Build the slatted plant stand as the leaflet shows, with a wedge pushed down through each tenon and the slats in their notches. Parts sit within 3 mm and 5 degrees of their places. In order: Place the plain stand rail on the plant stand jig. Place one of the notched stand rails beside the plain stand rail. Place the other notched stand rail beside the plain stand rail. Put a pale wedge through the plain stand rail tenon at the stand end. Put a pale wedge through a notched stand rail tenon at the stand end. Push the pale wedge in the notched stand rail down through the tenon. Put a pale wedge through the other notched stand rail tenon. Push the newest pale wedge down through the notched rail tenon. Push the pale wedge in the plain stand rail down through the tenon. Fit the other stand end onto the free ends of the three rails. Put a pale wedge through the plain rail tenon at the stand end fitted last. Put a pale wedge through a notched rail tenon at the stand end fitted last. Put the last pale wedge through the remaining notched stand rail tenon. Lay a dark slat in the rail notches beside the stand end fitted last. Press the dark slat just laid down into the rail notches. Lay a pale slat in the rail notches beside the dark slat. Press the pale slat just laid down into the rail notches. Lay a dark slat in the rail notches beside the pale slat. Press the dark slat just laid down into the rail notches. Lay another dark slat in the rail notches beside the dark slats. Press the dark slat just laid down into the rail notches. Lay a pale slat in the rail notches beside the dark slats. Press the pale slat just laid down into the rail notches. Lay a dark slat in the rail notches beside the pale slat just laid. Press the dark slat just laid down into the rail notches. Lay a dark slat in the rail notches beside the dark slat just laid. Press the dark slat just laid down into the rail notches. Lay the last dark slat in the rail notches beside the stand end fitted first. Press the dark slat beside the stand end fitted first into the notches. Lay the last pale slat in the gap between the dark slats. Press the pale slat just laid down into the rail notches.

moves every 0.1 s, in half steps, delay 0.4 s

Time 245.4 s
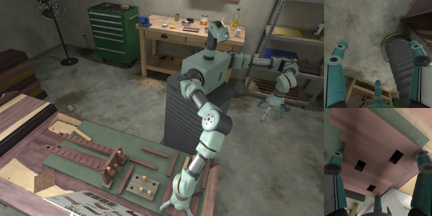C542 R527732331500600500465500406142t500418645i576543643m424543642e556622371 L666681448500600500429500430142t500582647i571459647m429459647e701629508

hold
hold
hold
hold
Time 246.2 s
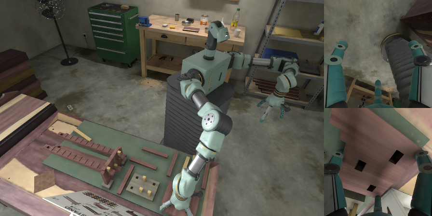C542 R527732331500600500465500406142t500418645i576544643m424543642e556622371 L666681448500600500429500430142t500582647i571459647m429459647e701629508

hold
R500478504e518496505 Lt500496500i496502500m504502500
R506454504500498500500e530486509 Lt500488500i489506500m511506500
R530426504500488500500 Lt500488500i490506500m510506500
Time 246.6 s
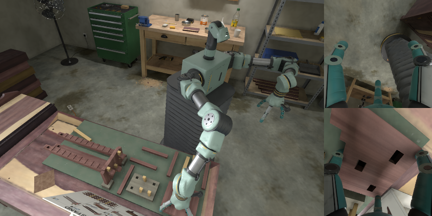C542 R527732331500600500465500406142t500418645i576544643m424543642e556622371 L666681448500600500429500430142t500582647i571459647m429459647e701629508

R560408507500476500500 Lt500491500i491506500m509506500
R599398512500460500500 Lt500494500i491506500m509506500
R626396515500450500500 Lt500495500i490505500m510505500
R644396516502442499500 Lt500495500i490505500m510505500
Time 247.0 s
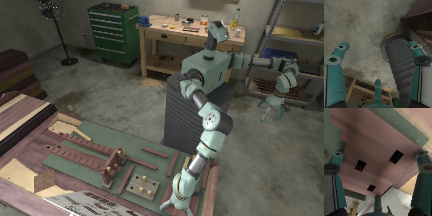C542 R527728331500600500465500406142t500418645i576543643m424543643e560619372 L666681447500600500429500430130t500573647i563463647m437463647e701629508

R649396517502440499500e600450570 Lt500493500i490505500m510505500
R646394516502440499500e598460575 Lt500492500i490506500m510506500
R646394516500442500500e594470577 Lt500492500i490506500m510506500
R642396515500444500500e577470572 Lt500492500i490506500m510506500
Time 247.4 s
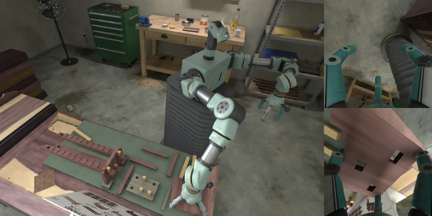C542 R543713332500600499487499401142t500418645i576543643m424543643e573607380 L666681448500600500429500430107t500564647i552470647m448470647e701629508

R631402516500448500500e564478564 Lt500492500i495503500m505503500
R608418512502456499500e549490549 Lt500491500i496503500m504503500
R583436510502466499500 Lt500489500i496502500m504502500
R555456507502476499500 Lt500499499i498501499m502501499
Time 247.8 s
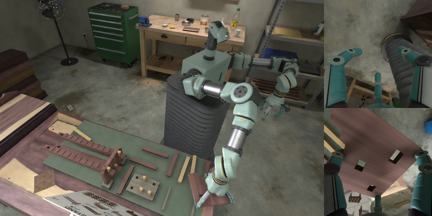C542 R568696334500600500521500402142t500418645i576543643m424543643e589600394 L666681447500600500429500430082t500555647i540477647m460477647e701629508

R535470505500484500500 Lt500492498i487508496m513508496
R517482504 Lt500496500i499501500m501501500
Li502499501m498499501
Lt500498501
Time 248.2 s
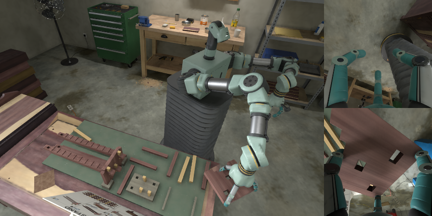C542 R586684336500600500544500410142t500418645i576543643m424543643e596597401 L666681448500600500429500430065t500543647i534480647m466480647e701629508

R499496503502500499500t500533505i451473507m547473507
Lt500499500
hold
hold
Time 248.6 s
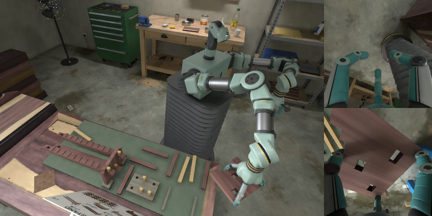C542 R589681336500600500549500413142t500418645i576543643m424543643e597597402 L666681448500600500429500430058t500539647i531482646m469482646e701629508

hold
hold
L497496503
R496496502 L497494503
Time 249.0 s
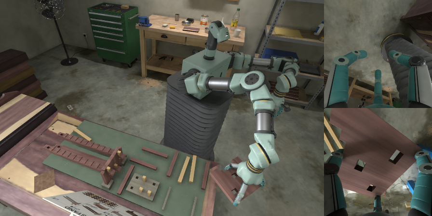C542 R589682336500600501549500413142t500417645i575543643m424543642e596597402 L666681448500600500429500430059t500538647i533481647m467481647e701629508

hold
L497496503
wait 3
B498498498
B492494493
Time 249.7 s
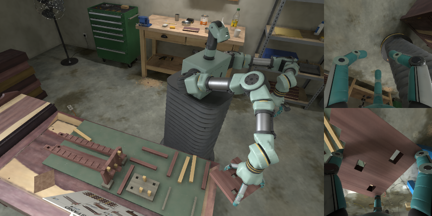C542 R589682336500600501549500413142t500417645i575543643m424543642e596597402 L666681448500600500429500430059t500538647i533481647m467481647e701629508

R497494503 B484487486
B475480477
B466473470
B458467463
B451462458
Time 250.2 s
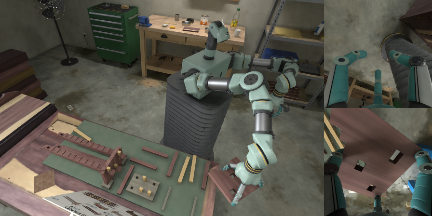C542 R584682336500600501547501412142t500417645i575543643m424543642e591597402 L663682447499600500428500431059t500538647i533481647m467481647e698629506

Rt500534506i453473507m547474507 B447459454
B443457451
B442456449
B441456448
